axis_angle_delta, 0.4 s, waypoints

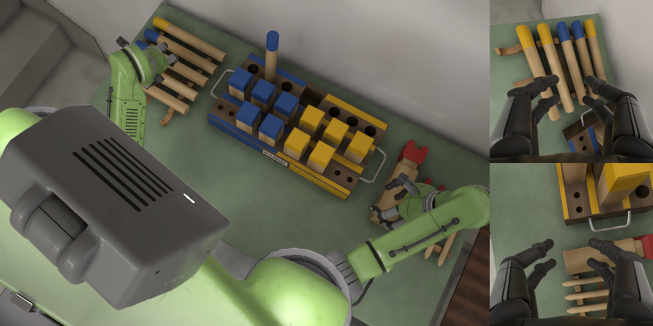R 427 -317 121, 2 44 -90, 99 -16 -5, 52, tips 18 -34 146, 18 34 146, -18 34 146, -18 -34 146. L 464 359 141, 46 21 -86, 86 -35 37, 38, tips 19 27 146, 18 -27 147, -18 -27 147, -18 27 147. Base. Camera 50 -157 1199, 26 17 -95, 50 -87 -2

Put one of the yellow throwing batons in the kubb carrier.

right position: 0.0 0.0 0.0; rotation: -0.68 0.70 0.19 0.1; gripper: 5.2; thumb: 0.0 0.1 0.0; index: 0.0 0.0 0.0; middle: 0.0 0.0 0.0; ring: 0.0 0.0 0.0
left position: -4.9 7.2 -3.4; rotation: -0.82 0.27 0.50 20.5; gripper: 3.7; thumb: 0.0 0.0 0.1; middle: 0.0 0.0 0.0; ring: 0.0 0.0 0.0
base: 0.0 0.0 0.0
